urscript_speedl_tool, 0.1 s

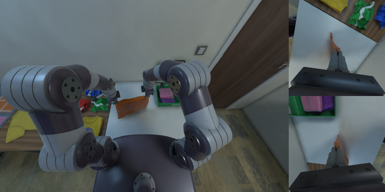R 22 580 423, -3 99 13, 23 13 -97, 4. L -198 562 352, -5 99 16, -28 -17 95, 5. Base. Head 0 54. Camera 835, 0 81 58, 100 0 0

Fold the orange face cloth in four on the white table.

speedl(in_tool([0.061, 0.027, -0.053, 0.04, -0.05, -0.35]), a=5) # right
rq_move(241) # right
speedl(in_tool([-0.058, -0.113, -0.032, -0.10, 0.04, -0.33]), a=5) # left
rq_move(241) # left
set_base([0.000, 0.000, 0.00])
set_head([0.00, 0.00])
